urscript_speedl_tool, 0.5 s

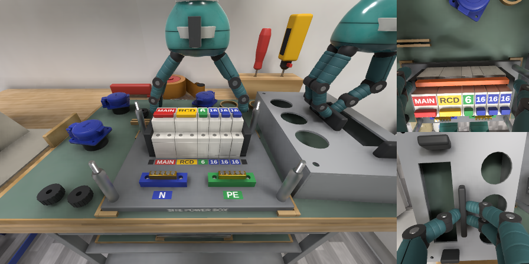R 227 121 232, 0 100 0, -100 0 5, 5, tips 0 -11 143, 12 11 145, -12 11 145. L 0 130 251, 2 100 0, 100 -1 -7, 126, tips 0 83 141, 12 -81 143, -12 -82 142. Base. Head 0 37. Camera 216, 0 60 80, 100 0 0

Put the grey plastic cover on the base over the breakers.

speedl(in_tool([0.000, 0.000, 0.000, 0.00, 0.00, 0.00]), a=5) # right
rq_move(255) # right
set_thumb([0.000, 0.000, 0.000]) # right
set_index([0.000, 0.000, 0.000]) # right
set_middle([0.000, 0.000, 0.000]) # right
speedl(in_tool([0.009, -0.009, -0.083, 0.00, 0.00, -0.28]), a=5) # left
rq_move(0) # left
set_thumb([0.000, -0.016, 0.006]) # left
set_index([0.000, 0.016, 0.005]) # left
set_middle([0.000, 0.015, 0.006]) # left
set_base([0.000, 0.000, 0.000])
set_head([0.00, 0.00])
